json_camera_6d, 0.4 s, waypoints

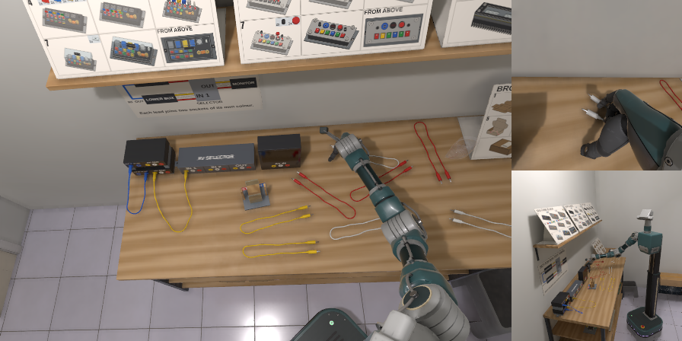R 319 -79 1383, -19 41 89, 56 -70 44, 54, tips 15 0 124, 15 94 125, 7 44 74, -10 40 66, -21 39 59. Base. Camera 1276, -10 -41 -91
{"arm": {"position": [0.319, -0.079, 1.383], "rotation": [-0.807, -0.582, 0.095, 0.558, -0.701, 0.444], "gripper": 0.054, "thumb": [0.015, 0.000, 0.124], "index": [0.015, 0.094, 0.125], "middle": [0.007, 0.044, 0.074], "ring": [-0.010, 0.040, 0.066], "little": [-0.021, 0.039, 0.059]}, "base": [0.000, 0.000, 0.000]}

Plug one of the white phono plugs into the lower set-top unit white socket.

{"arm": {"position": [0.331, -0.095, 1.389], "rotation": [-0.808, -0.581, 0.096, 0.558, -0.703, 0.441], "gripper": 0.049, "thumb": [0.015, 0.004, 0.123], "index": [0.015, 0.088, 0.122], "middle": [0.007, 0.044, 0.074], "ring": [-0.010, 0.040, 0.066], "little": [-0.021, 0.039, 0.059]}, "base": [0.000, 0.000, 0.000]}
